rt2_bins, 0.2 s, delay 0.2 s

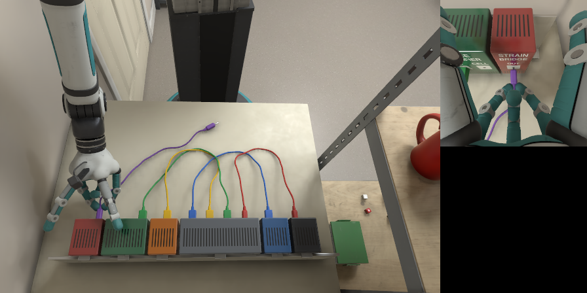R 559 -385 61, 68 -12 -73, -69 -47 -56, 89, tips 0 -124 123, 112 -36 129, 4 12 147, 13 -17 93, -11 3 146. Base. Camera 769 -174 756, -41 13 -90, 19 98 6

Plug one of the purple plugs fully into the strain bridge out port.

0 129 128 127 128 128 128 117 128 128 128 128 128 128 128 128 128 128 128 128 130 127 126 128 128 128
